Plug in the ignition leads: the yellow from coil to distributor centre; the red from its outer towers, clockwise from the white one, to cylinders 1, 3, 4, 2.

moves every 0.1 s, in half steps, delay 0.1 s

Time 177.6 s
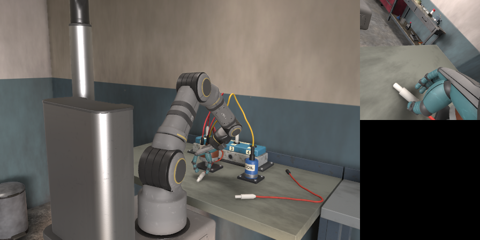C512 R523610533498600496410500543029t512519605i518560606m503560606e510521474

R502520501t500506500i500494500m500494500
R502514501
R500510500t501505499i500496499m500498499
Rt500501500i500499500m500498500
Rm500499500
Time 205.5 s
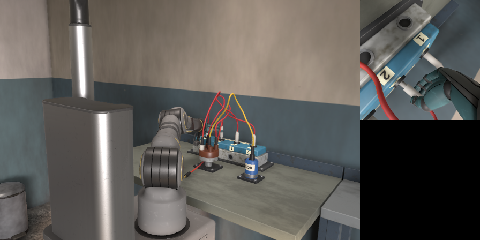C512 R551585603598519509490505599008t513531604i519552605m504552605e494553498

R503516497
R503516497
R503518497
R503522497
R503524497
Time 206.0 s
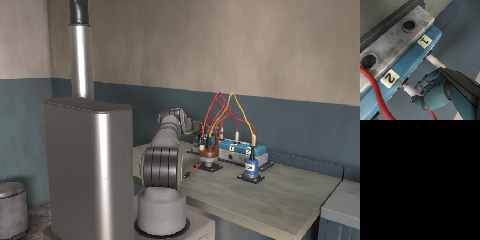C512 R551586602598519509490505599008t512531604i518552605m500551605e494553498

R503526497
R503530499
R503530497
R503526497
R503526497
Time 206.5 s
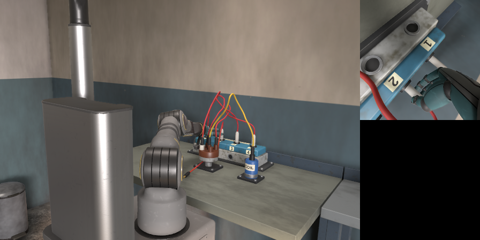C512 R551588602598518509490504599008t511531604i518552605m500551605e493554498

R503516499
R502500501
R502492501
hold
hold
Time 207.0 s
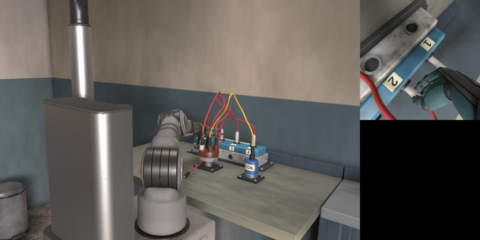C512 R551587603598519509490505599008t512531604i518551605m500551605e494554498

Rt505535479i498476488m504487493
Rt503529485i498481491m503489495
Rt503527486i498482492m502490495
hold
R503494499t504531484i504479491m501488495
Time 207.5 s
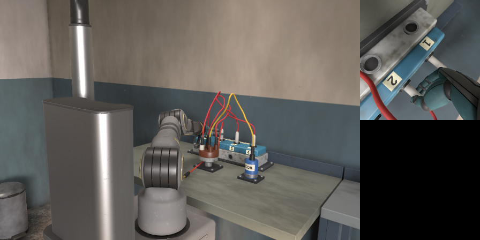C512 R551588603598519508490506599009t512530604i513551605m502551605e494554498

R503492499t505534480i503476489m502487494
Rt506537477i503474487m502486493
hold
Rt504537477i499475487
hold
hold
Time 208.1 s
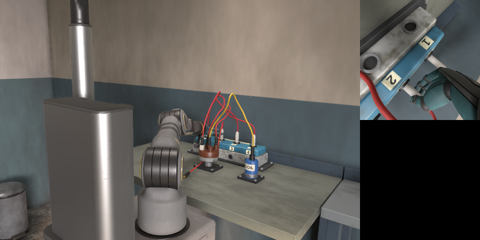C512 R551587603598520508490506599008t513531604i518552605m504551605e494554498

R501504498
R501512498
R501512498
Rt502527486i499482492m500490495
R501506498t501510497i500494498m500496499
R503500499t501499500i501500500m501500500
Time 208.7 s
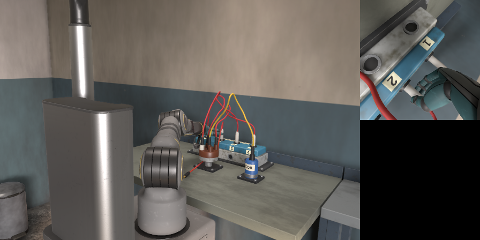C512 R551588603598519509490505599009t511531604i516552605m503552605e494554498

Ri502501500m501501500
R503500499t501498500i501502500m501502500
Rt501498500i500502500m500502500
Rt500494500i500505500m500505500
Rt500493500
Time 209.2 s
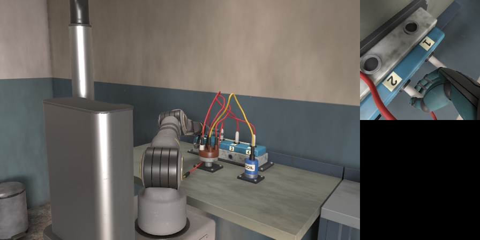C512 R551588603598519508490506599019t513525604i518557605m504556606e494554498

Rt500495500i500502500m500502499
Ri500499500
hold
R493496496503504503500i500499500
R477494493507508504500
R452488485512514508500e478480497
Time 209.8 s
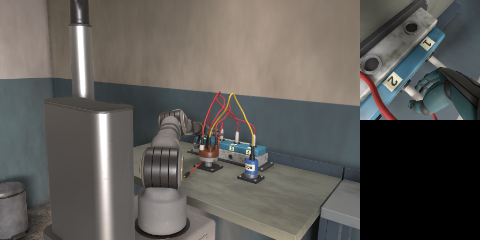C512 R550587602598520507492504600023t513522604i518557605m504557605e493554498

R430482471519520513500
R414478453524526516500
R407478438527528519500
R408480428529530520500t500498500i500503500m500502500
R414484422529534522500
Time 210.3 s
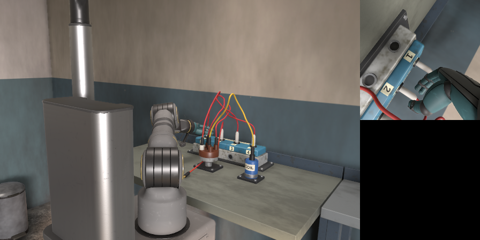C512 R534584594595530496507490599023t513522604i518557605m504557605e483543495

R424488423527536521500m500502500
R433492428525538521500
R443496435525538521500
R452500442523540520500
R456504448523542520500
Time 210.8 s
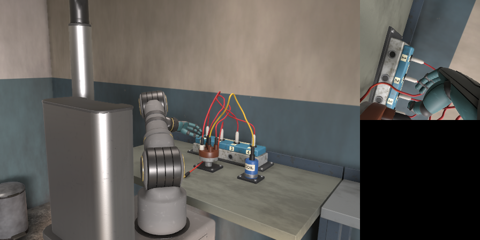C512 R519583579587546481534474591027t512520604i518560605m504559605e476536490

R463504452521542519500
R467506453522542518500
R472508457522540518500
R476510458522540518500
R479510460522540518500
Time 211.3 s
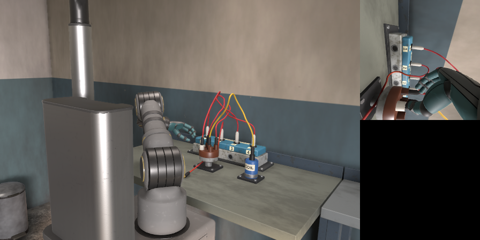C512 R511585569572561466562467572027t512520604i518560605m504559605e474538491

R484510459522540516500
R486512460524540516500
R490512459527540515500
R492512460529538516500
R497514459529536514500
